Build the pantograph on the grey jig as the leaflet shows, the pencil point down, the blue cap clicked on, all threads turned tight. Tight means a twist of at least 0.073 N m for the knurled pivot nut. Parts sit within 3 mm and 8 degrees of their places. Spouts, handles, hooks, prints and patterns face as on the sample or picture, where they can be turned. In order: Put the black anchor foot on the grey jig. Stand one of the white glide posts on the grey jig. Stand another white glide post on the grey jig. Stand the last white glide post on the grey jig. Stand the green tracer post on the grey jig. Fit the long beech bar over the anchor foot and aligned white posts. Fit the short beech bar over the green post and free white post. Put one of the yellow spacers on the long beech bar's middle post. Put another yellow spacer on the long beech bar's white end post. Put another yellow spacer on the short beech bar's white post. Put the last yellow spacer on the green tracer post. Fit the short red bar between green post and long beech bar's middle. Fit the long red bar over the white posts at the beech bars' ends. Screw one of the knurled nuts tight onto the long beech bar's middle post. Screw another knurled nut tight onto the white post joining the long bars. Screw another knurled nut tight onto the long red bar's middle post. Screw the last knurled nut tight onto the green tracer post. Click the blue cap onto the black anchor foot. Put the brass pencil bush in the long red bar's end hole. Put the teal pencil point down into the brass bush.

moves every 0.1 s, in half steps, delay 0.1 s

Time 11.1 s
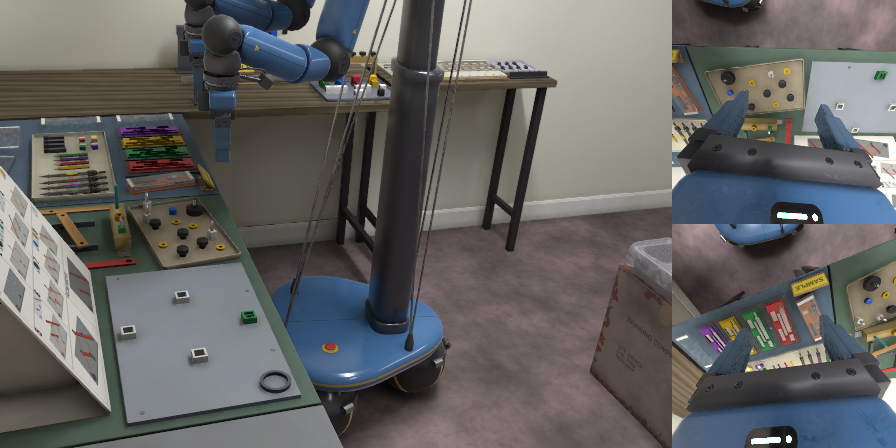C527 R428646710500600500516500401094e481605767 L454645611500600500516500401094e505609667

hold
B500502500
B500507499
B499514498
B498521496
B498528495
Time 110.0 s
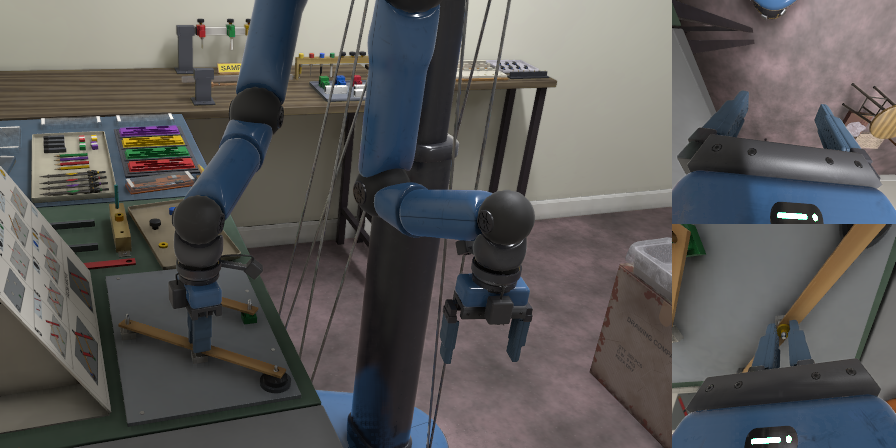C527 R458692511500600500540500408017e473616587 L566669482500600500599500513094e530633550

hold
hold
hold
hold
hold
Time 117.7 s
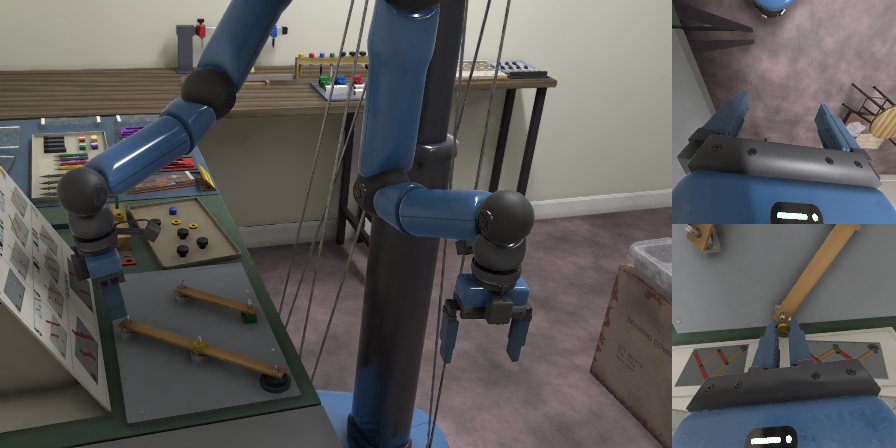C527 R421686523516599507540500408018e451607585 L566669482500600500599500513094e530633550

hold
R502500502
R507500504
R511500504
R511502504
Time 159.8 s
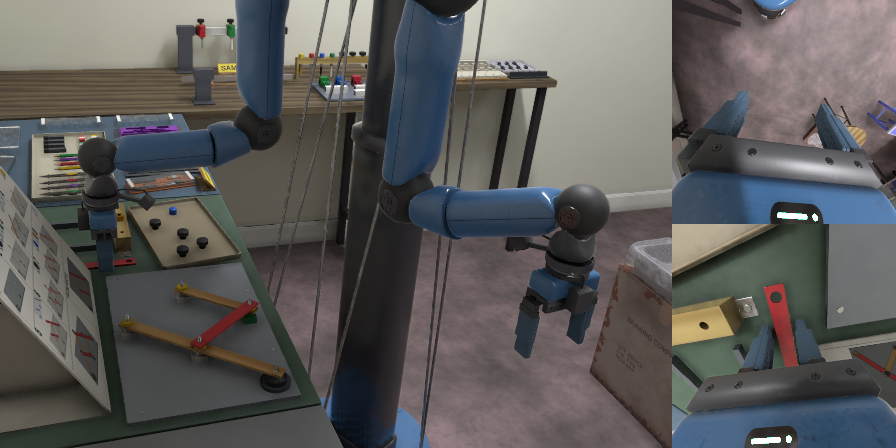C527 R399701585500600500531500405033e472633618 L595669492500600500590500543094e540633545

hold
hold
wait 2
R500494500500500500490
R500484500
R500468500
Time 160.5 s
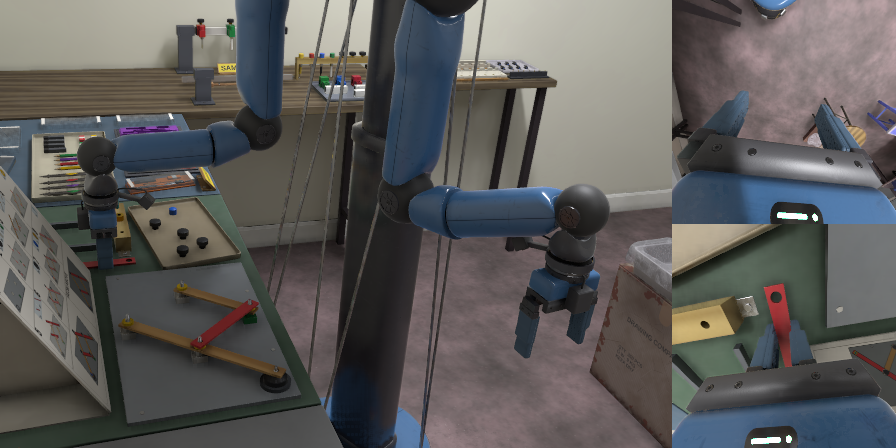C527 R399700585500600500531500405020e471633618 L595669492500600500590500543094e540633545

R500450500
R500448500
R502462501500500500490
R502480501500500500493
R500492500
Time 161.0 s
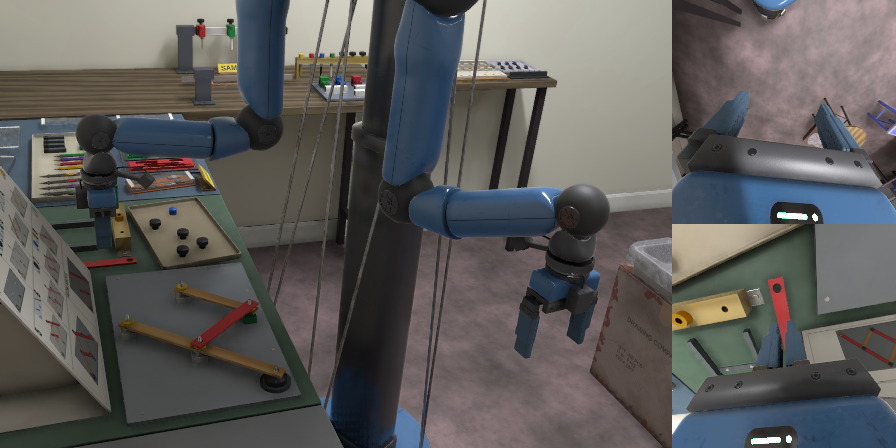C527 R399689585499600500531500405010e472633619 L595669492500600500590500543094e540633545

hold
hold
hold
R500506500500500500519
R499514502
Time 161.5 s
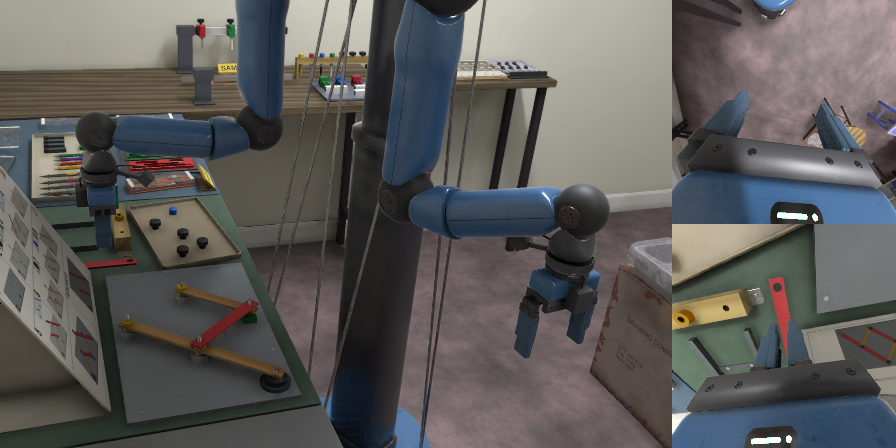C527 R399688585499600500531500405022e472633619 L595669492500600500590500543094e540633545

R499520502
R499522502
R500514500
R500506500
R500502500
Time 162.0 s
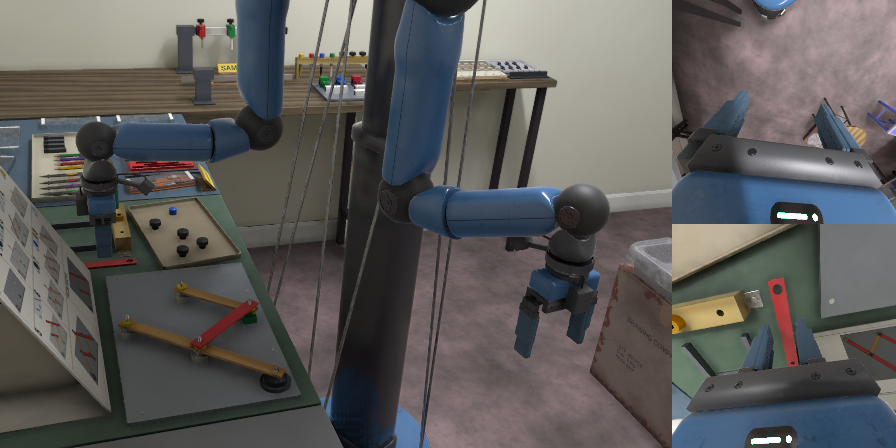C527 R399693586500600500531500405034e472633618 L595669492500600500590500543094e540633545

hold
hold
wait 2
R500508500501500498500
R502516501
R502524501
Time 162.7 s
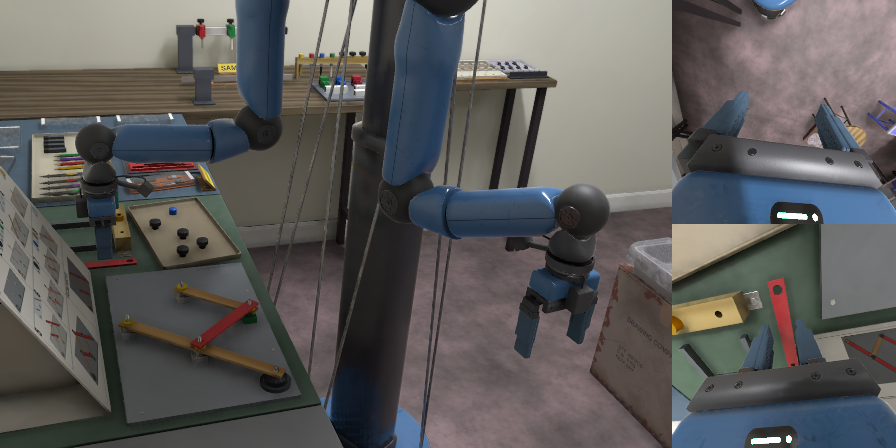C527 R399694586500600500531500405034e472633618 L595669492500600500590500543094e540633545

R501528498
R500524500
R500516500
R500510500
hold
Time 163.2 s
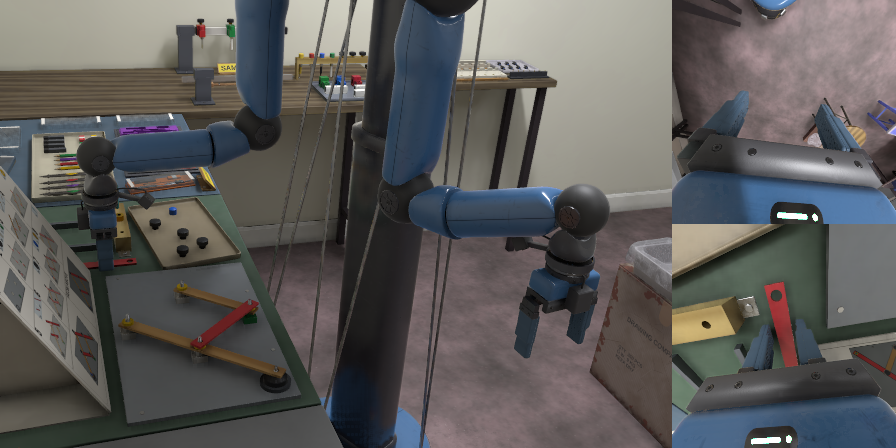C527 R399701586500600500531500405034e471633618 L595669492500600500590500543094e540633545

hold
R500500500500500500466
hold
hold
hold
hold
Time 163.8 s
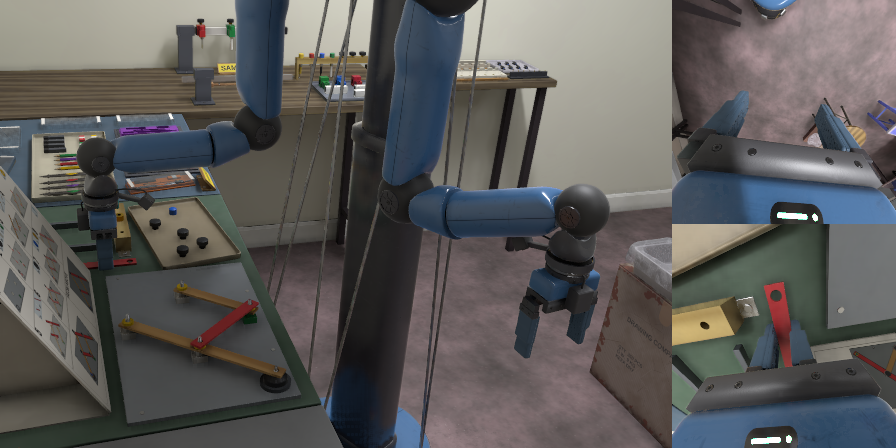C527 R399701585500600500531500405020e471633618 L595669492500600500590500543094e540633545

hold
R500498500
R500494500
R500490500
R500484500
R500480500
R500474500
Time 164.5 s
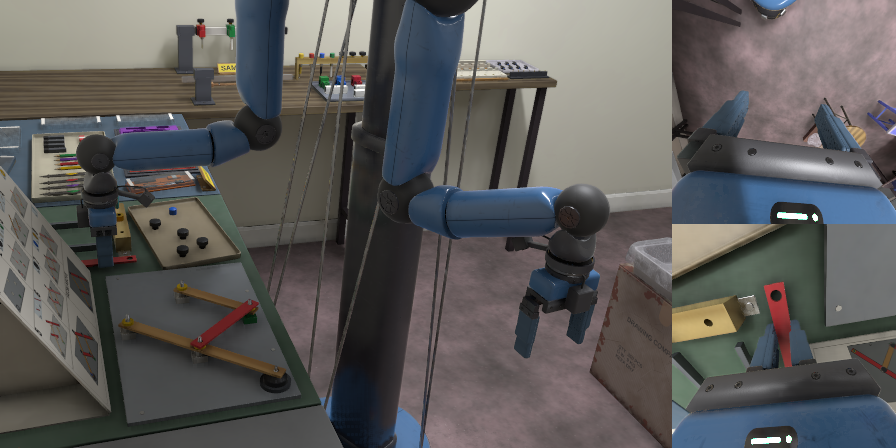C527 R399699585500600500531500405020e471633618 L595669492500600500590500543094e540633545

R500466500
R500464500
R500466500
R500476500
R500486500
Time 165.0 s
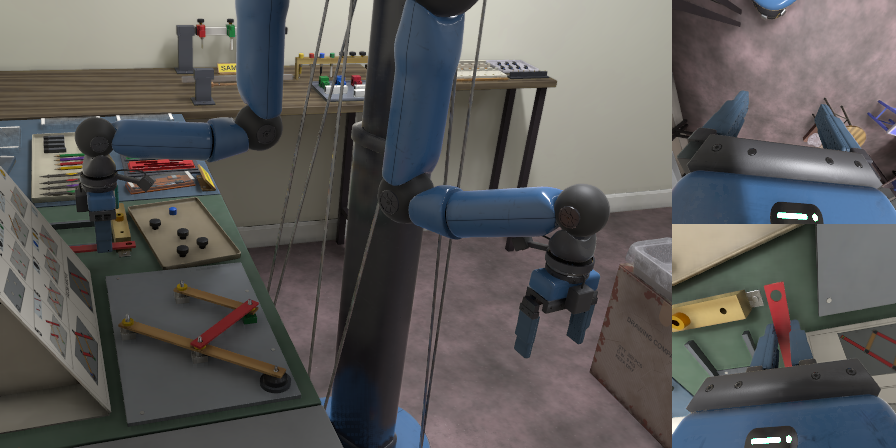C527 R399690585500600500531500405020e472633618 L595669492500600500590500543094e540633545

R499492502
hold
R500500500
hold
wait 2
B498502497
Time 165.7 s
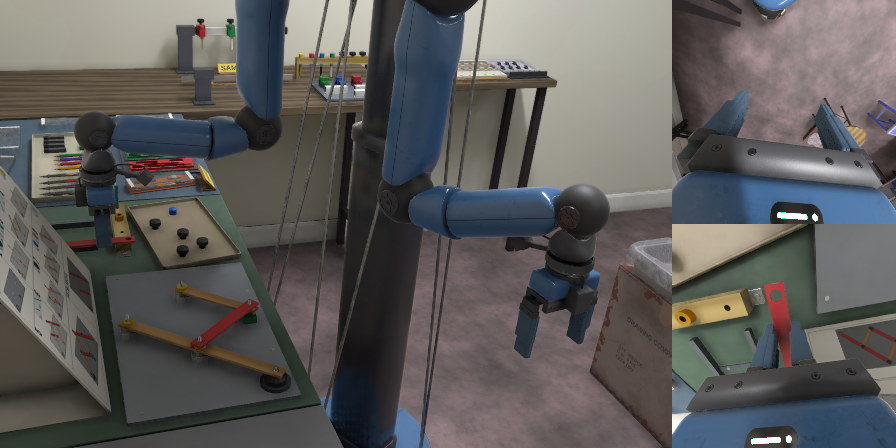C527 R399688586500600500531500405020e471633618 L595669492500600500590500543094e540633545

B493508489
B485516477
B479524468
B475529462
B473530459
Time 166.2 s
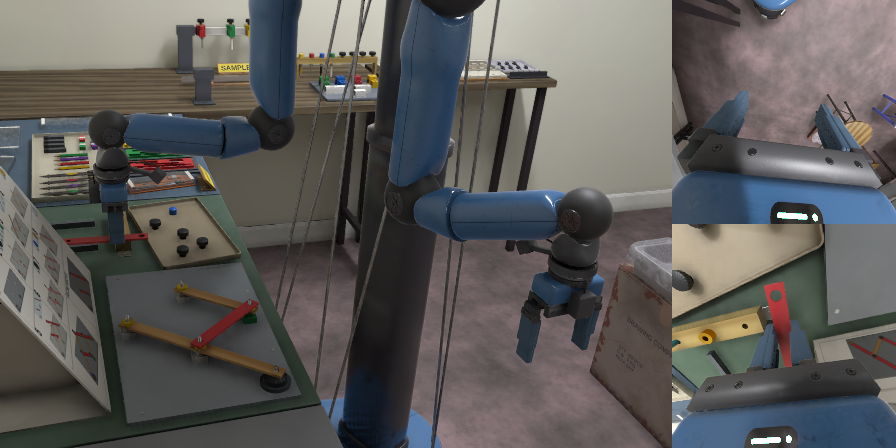C527 R406689593501600500525500403020e482633621 L596669487501600500593500537094e546633544

B474528461
B479524467
B486517475
B493509486
hold
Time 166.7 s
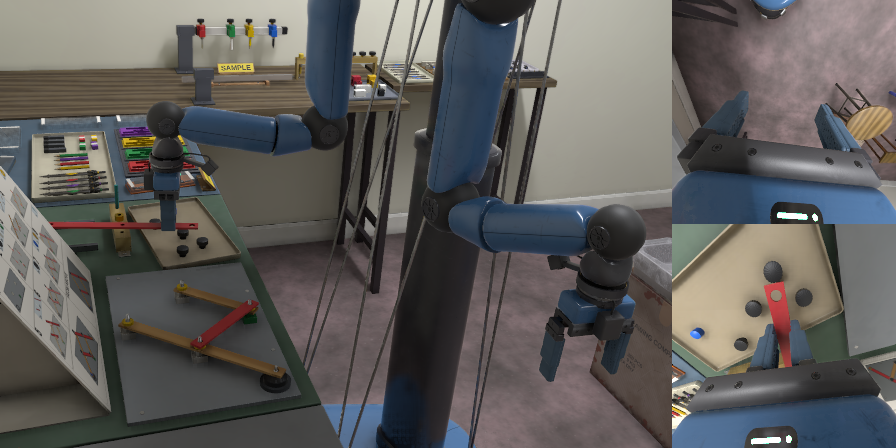C527 R428687607500600500512500401020e505633624 L602669476500600500597500524094e558633539

hold
hold
hold
hold
hold
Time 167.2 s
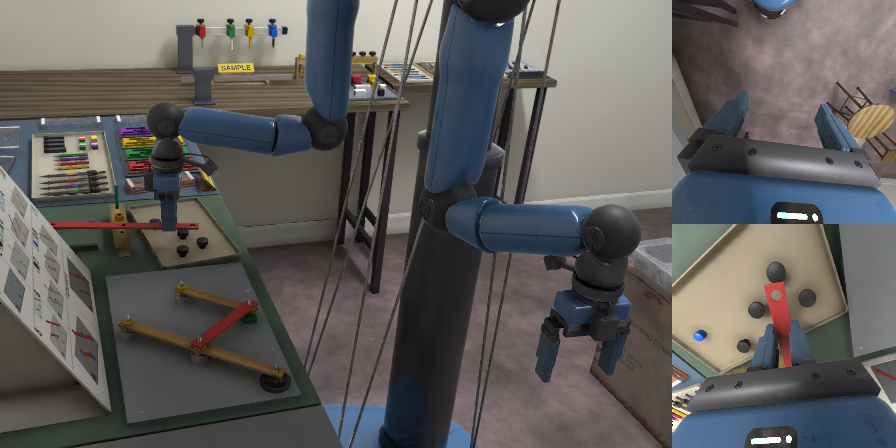C527 R427688607501600500511500401020e505633624 L600669475500600500597500524094e558633539

hold
hold
hold
hold
hold
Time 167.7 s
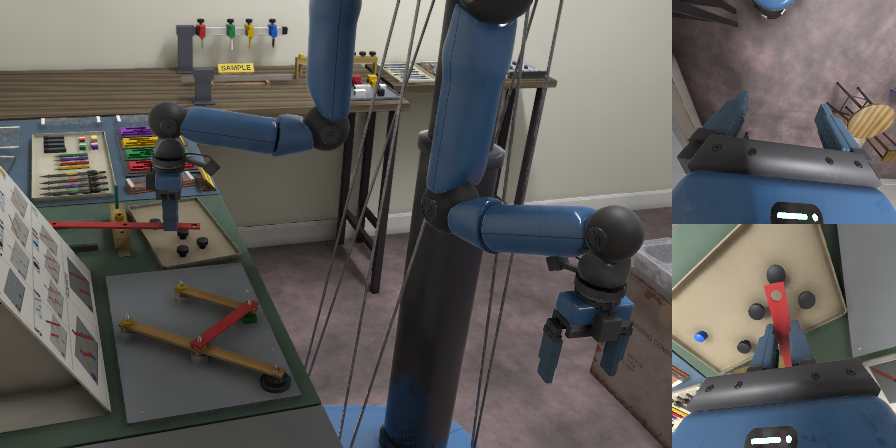C527 R428688607500600500511500401020e506633624 L601669475500600500597500524094e558633539

hold
hold
hold
R502500501500496500500
R506500500498492499500
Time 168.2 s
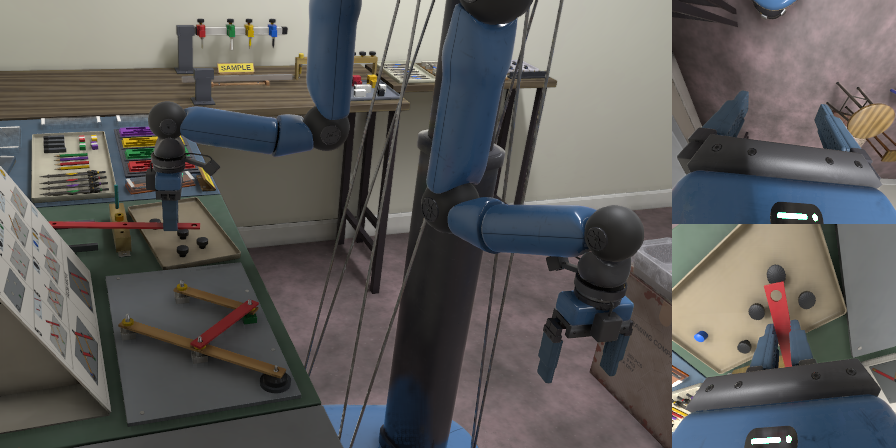C527 R428688607500600500511500401020e506633624 L601669475500600500597500524094e558633539

R526496498496486499500
R545494496496480499500
R561494492496474501500
R569494488494468498500
R562494482494466498500
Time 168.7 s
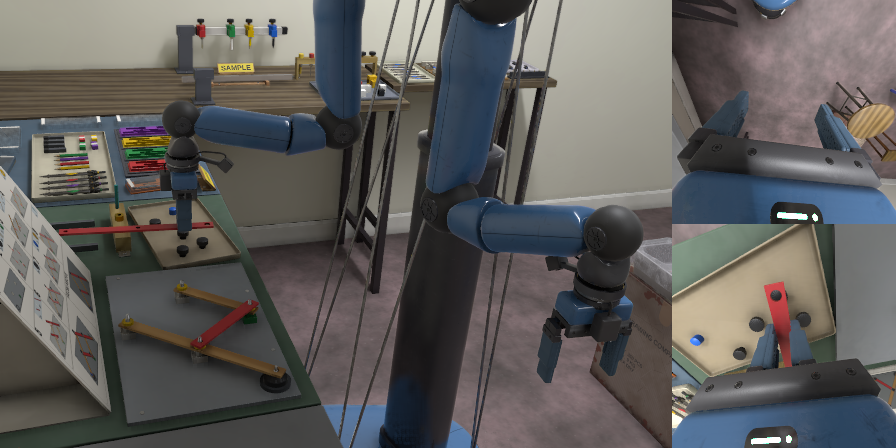C527 R437687606501600497527497404020e514632626 L601669475500600500597500524094e558633539

R550494476495468496500
R539494470493468496500
R532494464493466496500
R524494459495466496500
R515494452495466496500
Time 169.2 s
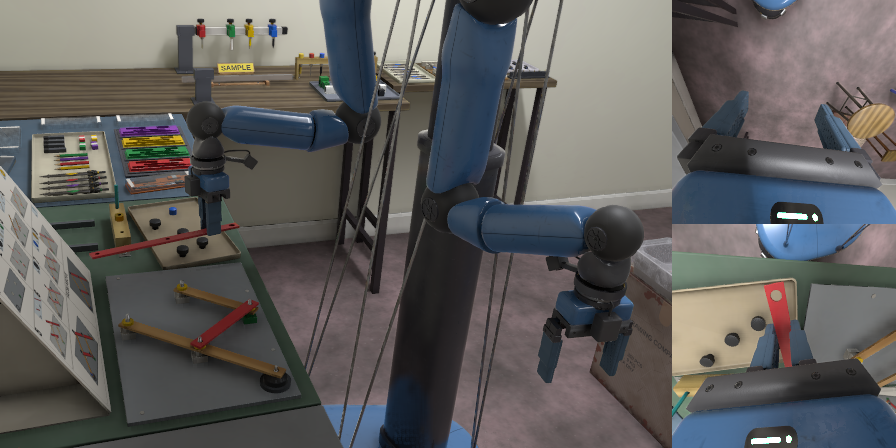C527 R451685599505600493557491418020e522631631 L601669475500600500597500524094e558633539

R507494446495466496500
R500494441496468494500
R492496439496470494500
R488498439496472494500
R491504457497480497500
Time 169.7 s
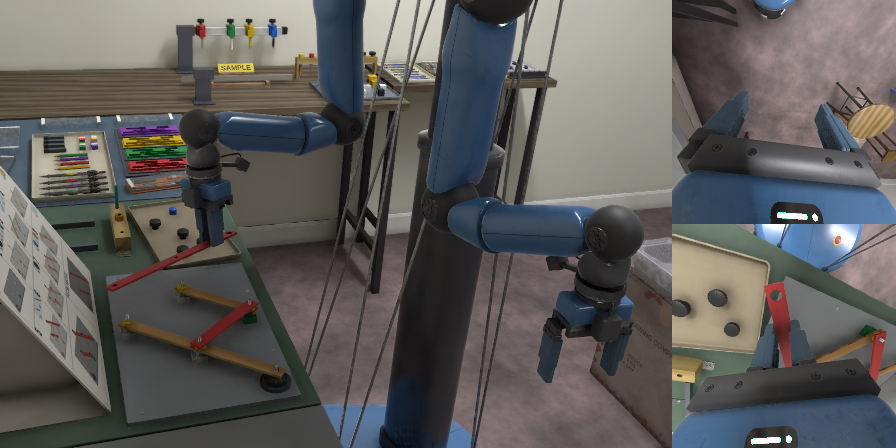C527 R452684583512599492579485440020e513632630 L601669475500600500597500524094e558633539

R495506477498488499500
R499506491498494499500
R501504498
R500502500
hold
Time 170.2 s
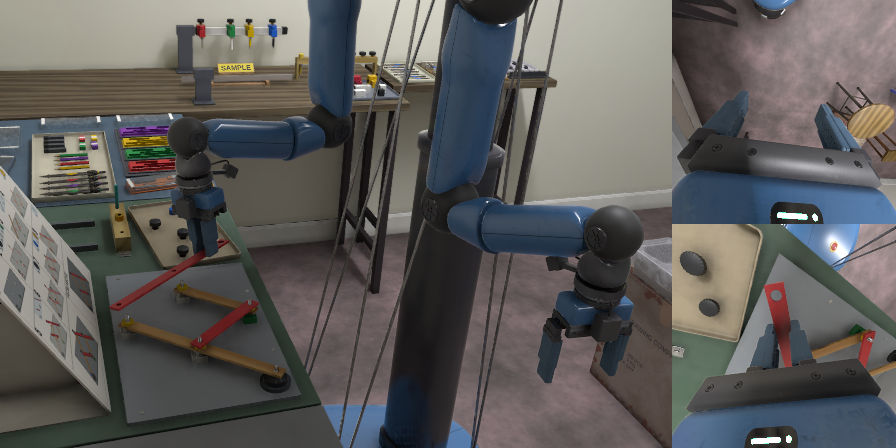C527 R451685577515599492585483450020e507633627 L601669475500600500597500524094e558633539

hold
hold
hold
hold
R504502499
R508504496
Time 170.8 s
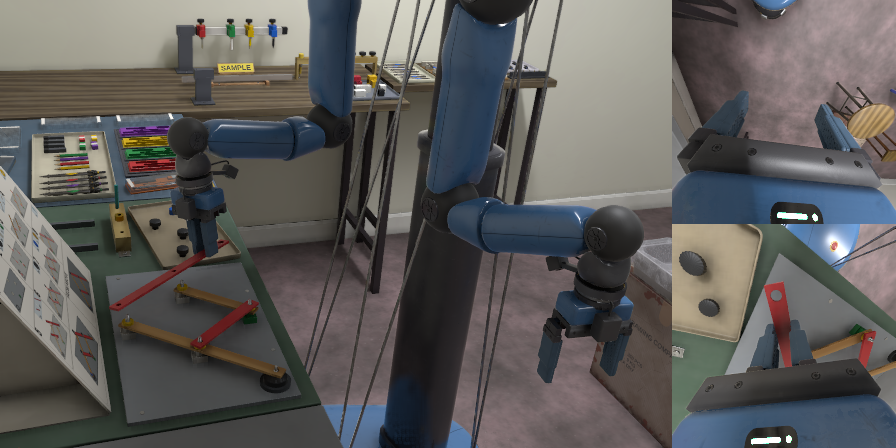C527 R451686577515599492585483450020e507633627 L601669475500600500597500524094e558633539

R510504495
R510502495
R510502495
R509502497
R509504497
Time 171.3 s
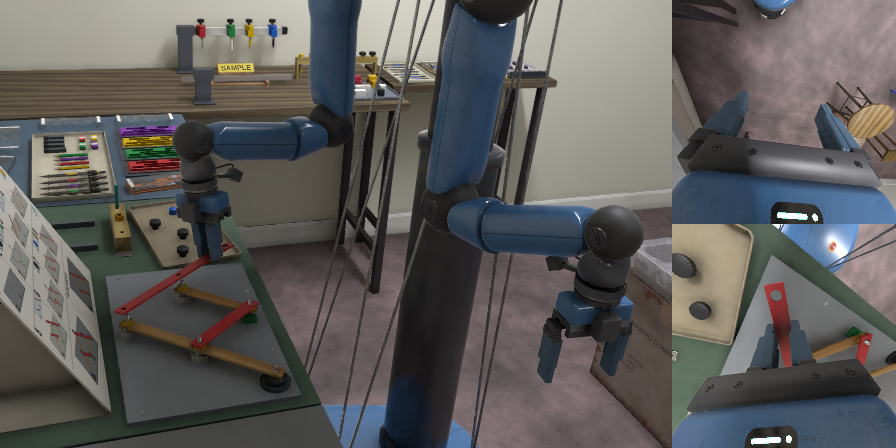C527 R454687575515599492585483450020e508633628 L601669475500600500597500524094e558633539

R505506497
R500510500
R497510501
R498508499
R500506500
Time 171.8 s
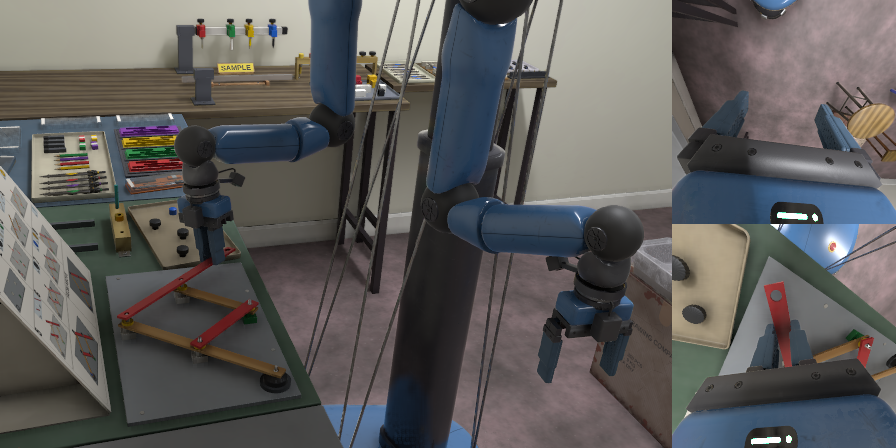C527 R454689575515598491585483450020e509633629 L601669475500600500597500524094e558633539

R503504499500500500500
R504504499
R503504499503500505500
R500502500505500510500
R499502502510498516500
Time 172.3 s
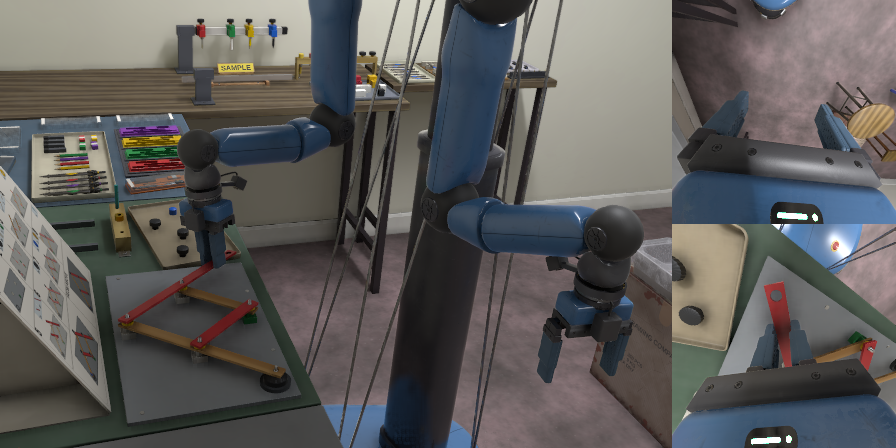C527 R455690575512599493585486450020e509633629 L601669475500600500597500524094e558633539

R499504502514500523500
R500504500509500518500
hold
hold
hold
R500498500
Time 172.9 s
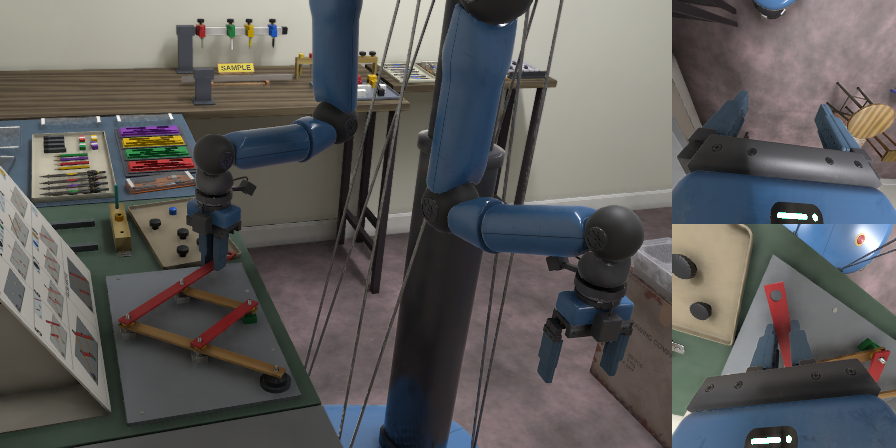C527 R455691575500600500586500450020e510632632 L601669475500600500597500524094e558633539

R500492500503500499500
R500488500
R500488500503500499500
R500492500503500503500
R500496500507500511500
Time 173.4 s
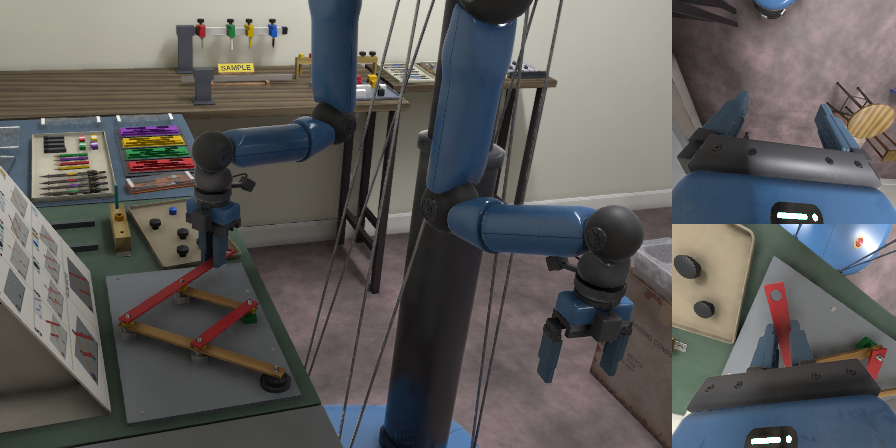C527 R455689575501600502586500450020e510633632 L601669475500600500597500524094e558633539

R502500501509500518500
R501500498510500520500
R501502498510500516500
R500504500
R499506502
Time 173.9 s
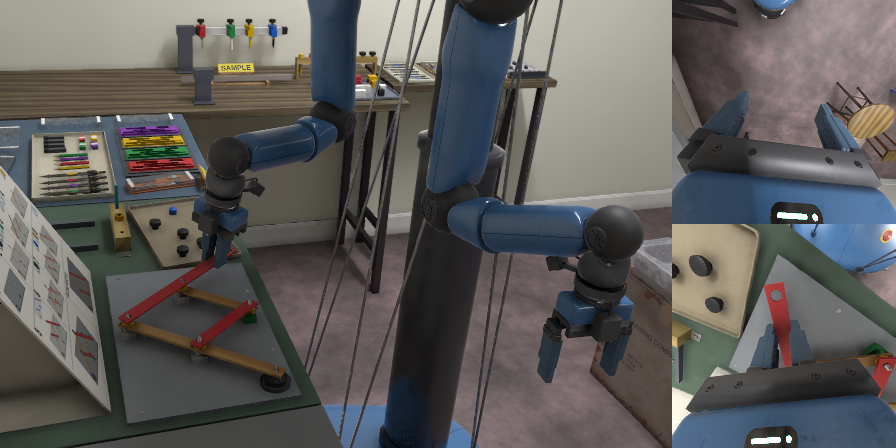C527 R455689575487599510585517450020e509632634 L601669475500600500597500524094e558633539

R497504503
R497504503499500497500
R499504502498500493500
R502504501494500487500
R502504501490502478500
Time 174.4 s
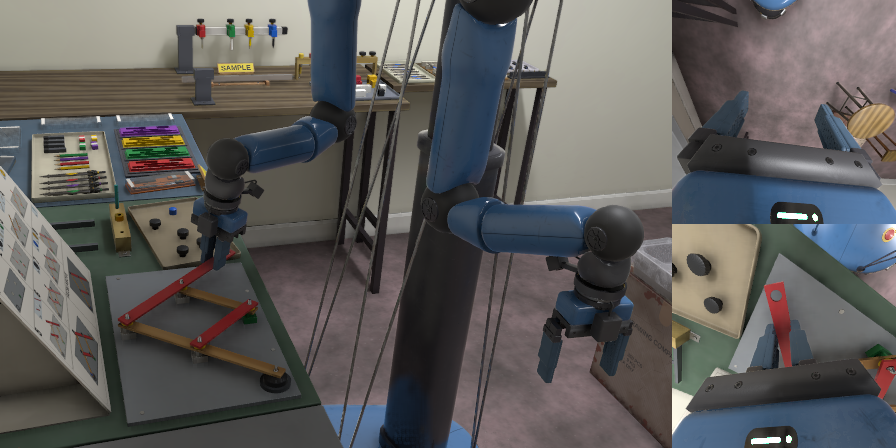C527 R454690575488599508586514450020e509632634 L601669475500600500597500524094e558633539

R500504500490500478500
R500502500495500488500
hold
hold
R500500500
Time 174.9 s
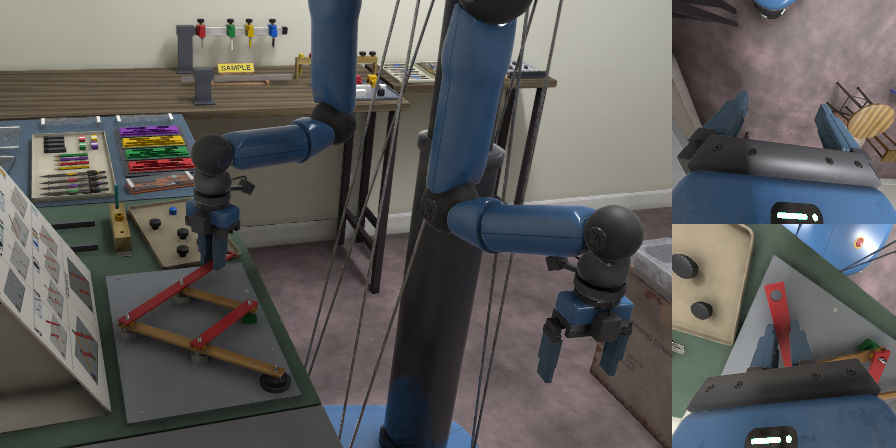C527 R455691575501600501586500450020e510633632 L601669475500600500597500524094e558633539

hold
R500502500
hold
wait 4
R502498501503500499500
R502492501
